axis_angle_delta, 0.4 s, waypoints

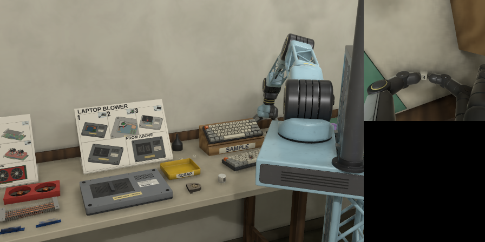R 284 -854 5, 9 2 -100, 96 26 9, 17, tips 0 -21 157, 30 124 157, 0 19 160, -30 122 159. Base. Camera 43 1181 744, 32 -90 -31, -94 -33 -2

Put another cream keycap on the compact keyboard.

position: 0.0 0.0 -0.2; rotation: -0.18 -0.22 0.96 0.5; gripper: 0.7; thumb: 0.0 0.4 0.1; index: 0.0 0.0 0.0; middle: 0.0 -0.7 0.0; ring: 0.0 0.3 -0.2
base: 0.0 0.0 0.0
